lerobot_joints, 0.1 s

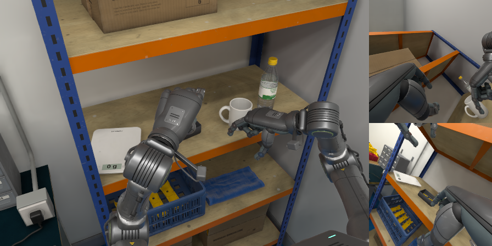R joints 59 46 136 66 -107 45, 557 -219 1043, 31 21 -93, 85 37 37, 59, tips 18 3 149, 18 108 150, 8 52 88, -12 48 78, -26 47 71. L joints 75 3 130 31 -97 13, 561 -55 1222, 64 -55 -53, -28 48 -83, 25, tips 18 -26 148, 18 -86 149, 7 -52 89, -12 -48 79, -25 -46 71. Torso joints 509. Camera -6 252 1682, 71 -34 -62, -45 -89 -2
{"right_j1.pos": 58.6, "right_j2.pos": 46.2, "right_j3.pos": 136.4, "right_j4.pos": 65.7, "right_j5.pos": -107.5, "right_j6.pos": 44.6, "right_grip.pos": 52, "right_thumb_x.pos": 17.7, "right_thumb_y.pos": 2.9, "right_thumb_z.pos": 148.5, "right_index_x.pos": 17.5, "right_index_y.pos": 108.3, "right_index_z.pos": 149.5, "right_middle_x.pos": 7.8, "right_middle_y.pos": 51.7, "right_middle_z.pos": 88.4, "right_ring_x.pos": -11.7, "right_ring_y.pos": 48.1, "right_ring_z.pos": 78.5, "right_little_x.pos": -25.6, "right_little_y.pos": 46.6, "right_little_z.pos": 71.1, "left_j1.pos": 75.2, "left_j2.pos": 2.5, "left_j3.pos": 129.5, "left_j4.pos": 30.6, "left_j5.pos": -96.6, "left_j6.pos": 12.9, "left_grip.pos": 22, "left_thumb_x.pos": 17.9, "left_thumb_y.pos": -26.0, "left_thumb_z.pos": 147.8, "left_index_x.pos": 18.1, "left_index_y.pos": -85.8, "left_index_z.pos": 149.2, "left_middle_x.pos": 7.4, "left_middle_y.pos": -52.0, "left_middle_z.pos": 88.6, "left_ring_x.pos": -11.6, "left_ring_y.pos": -47.9, "left_ring_z.pos": 78.7, "left_little_x.pos": -25.1, "left_little_y.pos": -46.3, "left_little_z.pos": 70.5, "t1.pos": 508.9}

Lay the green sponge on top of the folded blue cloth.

{"right_j1.pos": 58.7, "right_j2.pos": 46.1, "right_j3.pos": 136.4, "right_j4.pos": 65.6, "right_j5.pos": -107.7, "right_j6.pos": 44.6, "right_grip.pos": 52, "right_thumb_x.pos": 17.8, "right_thumb_y.pos": 3.0, "right_thumb_z.pos": 148.5, "right_index_x.pos": 17.6, "right_index_y.pos": 108.5, "right_index_z.pos": 149.5, "right_middle_x.pos": 7.8, "right_middle_y.pos": 51.7, "right_middle_z.pos": 88.5, "right_ring_x.pos": -11.8, "right_ring_y.pos": 47.7, "right_ring_z.pos": 78.1, "right_little_x.pos": -25.7, "right_little_y.pos": 46.9, "right_little_z.pos": 70.8, "left_j1.pos": 75.3, "left_j2.pos": 2.8, "left_j3.pos": 129.4, "left_j4.pos": 30.8, "left_j5.pos": -96.5, "left_j6.pos": 13.0, "left_grip.pos": 22, "left_thumb_x.pos": 17.8, "left_thumb_y.pos": -26.1, "left_thumb_z.pos": 147.8, "left_index_x.pos": 17.5, "left_index_y.pos": -85.9, "left_index_z.pos": 149.7, "left_middle_x.pos": 7.4, "left_middle_y.pos": -52.2, "left_middle_z.pos": 88.8, "left_ring_x.pos": -11.7, "left_ring_y.pos": -47.9, "left_ring_z.pos": 78.6, "left_little_x.pos": -24.7, "left_little_y.pos": -46.3, "left_little_z.pos": 70.7, "t1.pos": 536.6}
